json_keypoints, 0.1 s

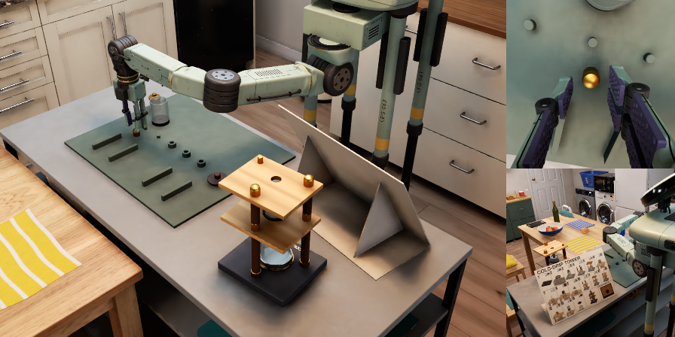R 591 -465 857, -1 0 -100, -15 99 0, 38. Base. Camera 1573 860 1828, -62 -53 -58, -65 76 -1
{"arm": {"points": [591.8, -465.0, 977.0, 595.5, -493.6, 856.9, 586.7, -436.1, 857.0]}, "base": [0.0, 0.0, 0.000]}

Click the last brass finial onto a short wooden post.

{"arm": {"points": [592.1, -464.1, 959.0, 596.0, -492.7, 838.9, 587.1, -435.2, 839.0]}}
